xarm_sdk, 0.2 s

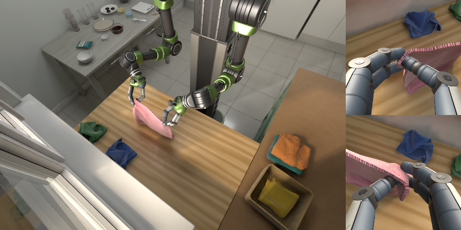R 486 -146 1034, 74 28 -61, 43 -89 12, 0, tips 0 -7 146, 12 4 147, -12 5 147. L 501 75 1042, 73 -30 -61, -46 -88 -11, 0, tips 0 5 142, 12 -6 144, -12 -7 144. Base. Camera 820 407 1833, -40 -35 -85, -57 82 -7
right.set_servo_cartesian([485.7, -145.8, 1033.9, 169.1, -51.4, 34.4])
right.set_gripper_position(0)
right.move_thumb(0.0, -6.7, 146.0)
right.move_index(11.5, 4.4, 147.4)
right.move_middle(-11.5, 4.6, 147.3)
left.set_servo_cartesian([501.4, 75.4, 1042.1, -169.4, -51.4, -35.7])
left.set_gripper_position(0)
left.move_thumb(0.0, 5.1, 141.6)
left.move_index(11.5, -6.2, 143.8)
left.move_middle(-11.5, -6.6, 144.3)
base.move(0.0, 0.0, 0.0)

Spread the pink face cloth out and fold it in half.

right.set_servo_cartesian([501.7, -146.1, 1025.1, 169.7, -50.7, 34.4])
right.move_thumb(0.0, 17.8, 132.0)
right.move_index(11.5, -14.9, 137.2)
right.move_middle(-11.5, -14.8, 137.1)
left.set_servo_cartesian([515.2, 75.4, 1033.2, -170.2, -50.3, -35.6])
left.move_thumb(0.0, -7.1, 135.3)
left.move_index(11.5, 3.8, 139.0)
left.move_middle(-11.5, 3.9, 139.9)
